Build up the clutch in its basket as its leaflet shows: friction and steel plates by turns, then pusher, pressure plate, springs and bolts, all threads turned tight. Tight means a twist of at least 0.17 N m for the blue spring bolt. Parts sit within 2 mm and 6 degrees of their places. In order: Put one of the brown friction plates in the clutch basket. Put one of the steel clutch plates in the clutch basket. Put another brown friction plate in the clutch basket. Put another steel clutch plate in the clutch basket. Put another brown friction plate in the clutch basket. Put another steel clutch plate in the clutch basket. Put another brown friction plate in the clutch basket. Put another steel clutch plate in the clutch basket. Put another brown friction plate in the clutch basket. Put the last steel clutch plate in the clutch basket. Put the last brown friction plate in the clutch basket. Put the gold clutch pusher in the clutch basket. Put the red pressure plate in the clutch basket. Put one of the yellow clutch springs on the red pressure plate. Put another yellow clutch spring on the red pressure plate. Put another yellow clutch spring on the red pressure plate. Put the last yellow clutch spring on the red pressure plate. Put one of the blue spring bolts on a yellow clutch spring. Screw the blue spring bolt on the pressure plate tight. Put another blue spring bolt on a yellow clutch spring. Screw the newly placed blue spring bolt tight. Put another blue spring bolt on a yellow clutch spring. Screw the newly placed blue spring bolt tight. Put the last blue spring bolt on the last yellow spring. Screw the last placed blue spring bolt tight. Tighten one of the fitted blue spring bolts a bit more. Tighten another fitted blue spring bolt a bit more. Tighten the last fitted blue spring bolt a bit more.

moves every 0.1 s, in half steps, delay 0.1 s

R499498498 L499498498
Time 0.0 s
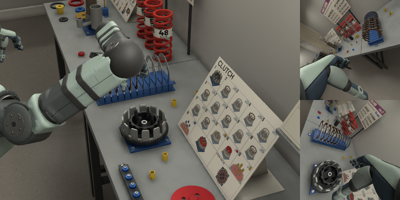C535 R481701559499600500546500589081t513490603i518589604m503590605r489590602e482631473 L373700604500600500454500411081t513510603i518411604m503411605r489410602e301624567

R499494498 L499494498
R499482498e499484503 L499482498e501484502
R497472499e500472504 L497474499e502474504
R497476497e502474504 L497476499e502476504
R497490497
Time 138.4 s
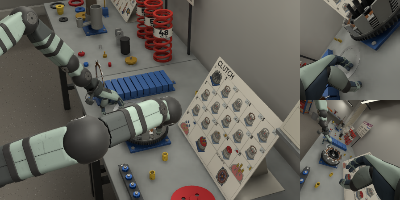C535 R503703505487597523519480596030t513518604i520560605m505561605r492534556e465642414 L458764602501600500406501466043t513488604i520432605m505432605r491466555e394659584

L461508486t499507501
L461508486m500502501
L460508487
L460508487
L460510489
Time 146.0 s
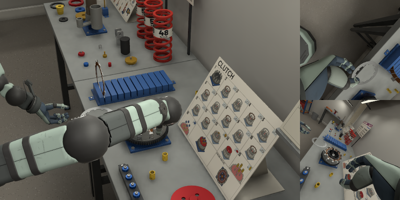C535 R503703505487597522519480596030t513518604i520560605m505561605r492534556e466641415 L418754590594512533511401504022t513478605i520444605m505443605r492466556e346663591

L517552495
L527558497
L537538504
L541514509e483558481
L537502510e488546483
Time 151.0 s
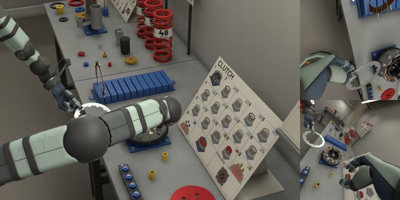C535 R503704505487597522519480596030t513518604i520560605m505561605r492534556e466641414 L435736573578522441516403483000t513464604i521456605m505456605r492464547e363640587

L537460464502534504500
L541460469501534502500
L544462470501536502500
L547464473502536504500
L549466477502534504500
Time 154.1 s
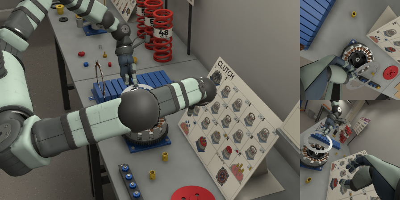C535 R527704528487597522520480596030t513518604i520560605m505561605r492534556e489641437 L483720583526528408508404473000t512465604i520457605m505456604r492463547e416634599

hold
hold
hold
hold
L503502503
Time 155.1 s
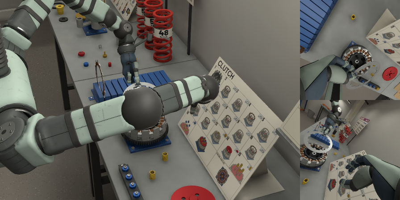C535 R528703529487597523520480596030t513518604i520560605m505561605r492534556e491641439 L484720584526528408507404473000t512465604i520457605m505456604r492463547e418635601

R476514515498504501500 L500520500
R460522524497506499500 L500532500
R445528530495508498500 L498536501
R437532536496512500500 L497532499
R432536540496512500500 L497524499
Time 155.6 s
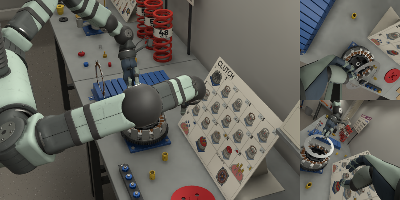C535 R520708534489597521524482596030t513518604i520560605m505561605r492534556e490640441 L485726585526528408507404473000t512465604i520457605m505456604r492463547e420639602

R436536539496510500500 L499512498
R443532534496510500500
R454524524497508499500
R470514515497506499500
R485506506
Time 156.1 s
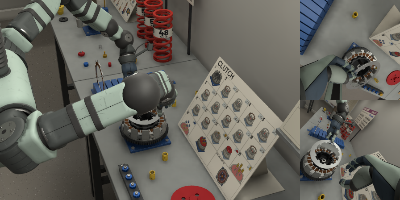C535 R504718545491598518533486593030t513518604i520560605m505561605r492534556e490640451 L485730585527528408507404473000t512465604i520457605m505456604r492463547e422641602

hold
hold
hold
hold
L495508498496494502500
L494520496493486503500
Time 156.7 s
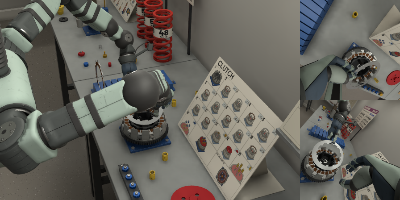C535 R503719546491598517535487593030t513518604i520560605m505561605r492534556e490640452 L485730585527528408507404473000t512465604i520457605m505456604r492463547e422641602

L493524494490486502500
L493524494490488502500
L495526493
L499526494500496500500
L499516494
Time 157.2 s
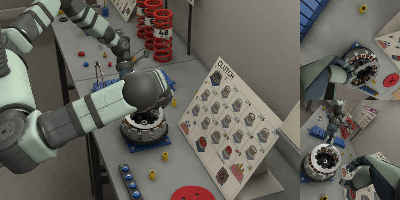C535 R503719546491598517535487593030t513518604i520560605m505561605r492534556e490640452 L484736584535522409512403481000t512465604i520457605m505456604r492463547e420647605

L498504496500500500500
hold
hold
Lt504474487i496513493m500510494
Lt501491497i499505498m500504498
Lt499500500i500499500m499500500
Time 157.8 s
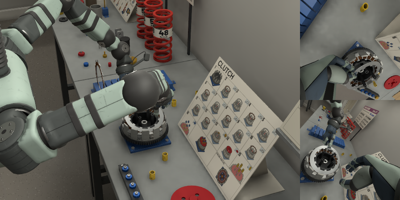C535 R503719546491598517535487593030t513518604i520560605m505561605r492534556e490640452 L484739584536522409512403481000t513465604i520457605m506456604r492463547e421649605

Lt499500500m498499500
Lt500500499i500499500
Lt500500499i499499500m500498500
L498498496t500502499i500497500m500496500
Lt500506499i500493499m499491500r500501502
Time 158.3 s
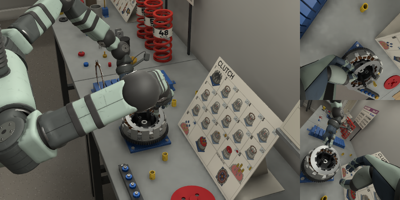C535 R503719546491598517535487593030t513518604i520560605m505561605r492534556e490640452 L484739584536522409512403481000t512468605i521455605m505455604r492463547e421649605

Lt500506500i500494500m500489501r500502505
Lt500504500m500488501r500502505
Lm500488503r500502505
R499500498 L496504502m501487503r500501504
L493504505m501487504
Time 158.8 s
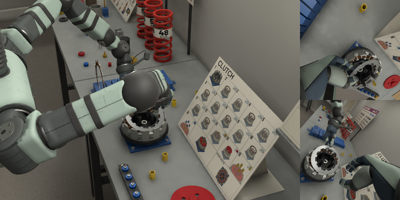C535 R502719545491598517535487593030t513518604i520560605m505561605r492534556e490640453 L484738583536523409512403480011t512473604i520448605m505451603r492466553e421648605

L492504508m501487503
L491504510m501487503r500500501
L489504516m501488503
L489502520m501488503
L487496530
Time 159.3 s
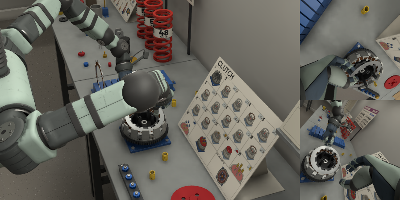C535 R503719546491598517535487593030t513518604i520560605m505561605r492534556e490640453 L483738587536523410513403481015t512473604i520448605m505444605r492466555e420649606

L484486533m500497501
L485482526505506496500m500507499
L487484514513512494500m499511498
L488482514518518492500
L484478518521522489500
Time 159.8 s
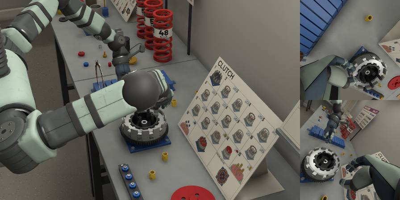C535 R502719546491598517535487593030t513518604i520560605m505561605r492534556e490640452 L479735594533526409509403476016t512474604i520448605m506443606r492466555e418647606

L481476521523524488500m500502500
L480474524524526490500
L478476525524526490500
L477478523525526487500
L480478519525526487500
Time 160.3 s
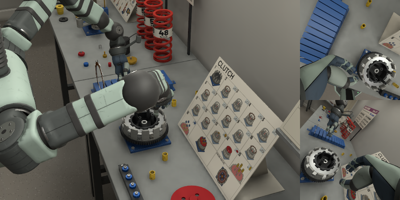C535 R503719546491598517535487593030t513518604i520560605m505561605r492534556e490640452 L474730601515543411491411456013t512473604i520448605m505448605r492466555e418636601

L483480521524524490500
L480482519524524490500
L480482519523526488500
L480482519523526488500
L478482520526524489500
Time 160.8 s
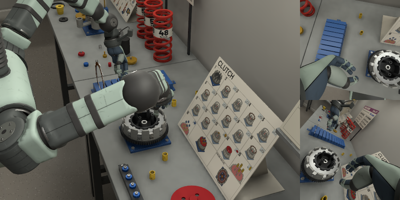C535 R503719546491598517535487593030t513518604i520560605m505561605r492534556e490640452 L468726607501562421469425441013t512473604i520448605m505448605r492466555e419627595

L478482520526524489500
L478482520523524488500
L478484520523526488500
L478484520524526490500
L480484519524524490500
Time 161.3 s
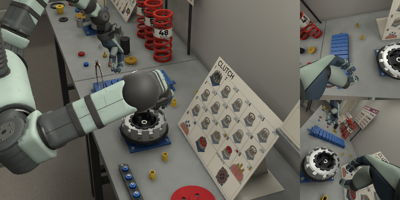C535 R503719546491598517535487593030t513518604i520560605m505561605r492534556e490640452 L462722614492579439446445436013t512473604i520448605m505448605r492466555e417620590

L479486518523524488500
L480486515525526487500
L480488515526524489500
L480488515524524490500
L479490518523524488500
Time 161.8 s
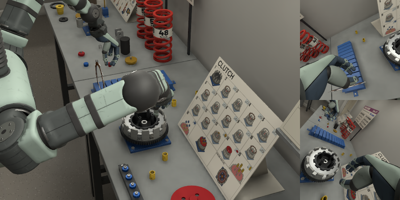C535 R502719546491598517535487593030t513518604i520560605m505561605r492534556e490640452 L456719621490593464425469442013t512473604i520448605m505448605r492466555e414615585

L474488525523526488500
L466486532524526490500
L467490530523524488500
L473496523523524488500
L479498516522522490500
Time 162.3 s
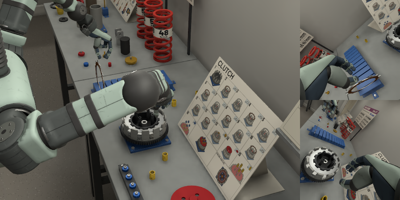C535 R502719546491598517535487593030t513518604i520560605m505561605r492534556e490640453 L450717629494599485411488456013t512473604i520448605m505448605r492466555e409614587

L483502512518520492500
L487510510513512494500
L489514509506506498500
L493510503
L496502500
